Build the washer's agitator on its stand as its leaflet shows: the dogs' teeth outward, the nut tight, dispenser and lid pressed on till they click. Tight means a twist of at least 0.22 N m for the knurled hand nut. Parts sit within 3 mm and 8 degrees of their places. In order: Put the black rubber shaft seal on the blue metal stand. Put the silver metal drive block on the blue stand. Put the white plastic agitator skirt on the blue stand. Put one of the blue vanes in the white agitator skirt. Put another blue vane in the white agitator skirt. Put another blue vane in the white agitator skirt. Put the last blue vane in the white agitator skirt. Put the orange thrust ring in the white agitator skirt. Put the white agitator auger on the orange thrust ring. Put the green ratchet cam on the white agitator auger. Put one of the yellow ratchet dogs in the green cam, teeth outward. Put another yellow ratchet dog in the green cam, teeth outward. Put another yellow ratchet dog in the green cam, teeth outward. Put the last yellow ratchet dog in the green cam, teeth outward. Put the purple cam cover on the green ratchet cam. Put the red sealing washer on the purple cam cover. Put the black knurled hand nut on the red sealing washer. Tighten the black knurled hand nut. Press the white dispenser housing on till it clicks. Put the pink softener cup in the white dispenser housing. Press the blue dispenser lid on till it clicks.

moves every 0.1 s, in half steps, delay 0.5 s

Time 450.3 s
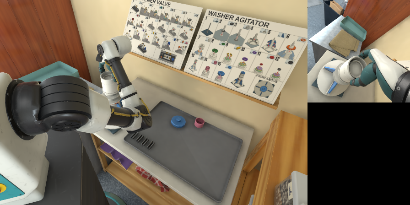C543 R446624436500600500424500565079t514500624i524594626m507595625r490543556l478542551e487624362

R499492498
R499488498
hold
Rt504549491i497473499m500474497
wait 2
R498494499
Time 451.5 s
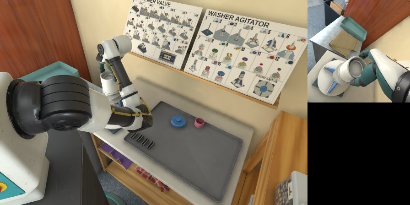C543 R446624436500600499424500565079t514501624i525594625m507595625r490543556l478542551e488623363

Rt500491499i500509499m500510500r500498503l501499504
Rt500493499i500506499m499507500r500497504l500499503
Ri499502500m499503500r500498506l501498506
R499496498t501500500m499499500l500500503
R498486499l500500503
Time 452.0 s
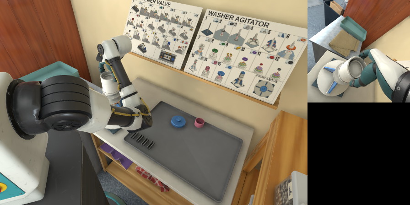C543 R446624436499600500424500565084t514498624i525596625m507597625r490543556l478542551e487623363

R498472499r500500502l500500502
R497458497m500499500r500500502
R497450497r500500502
R498464499r500500502l501500501
hold
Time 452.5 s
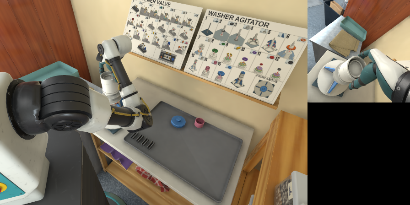C543 R446624436500600500424500565096t515490623i524604625m507604625r490540562l478540557e487623363

hold
Rl500499501
R500498500t500508501i500495500m500494500
R513506515500506500500t500513501i500489500m500488500
R529518536500512500500t500507501i500489500m500488500
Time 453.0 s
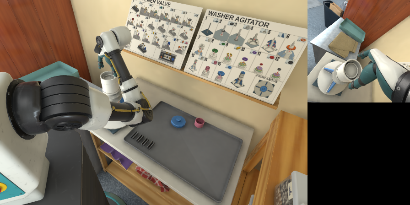C543 R446615436500600500424500565096t515490624i524603625m506603625r490540565l478540559e488620367

R550532553500518500500t500504500i500497500m500495500
R565542563500524500500i500501500
R573552561502526499500t500511500i500497500m500497500r500500499l501500499
R575556554502524499500t500503500i500496500m500498500r500500501l501500500
R576558543502524499500t500512500i500495500m500493499r500500499l500501499
R581562536501526498500t500497500i500499500m500499500r500500501l500501500
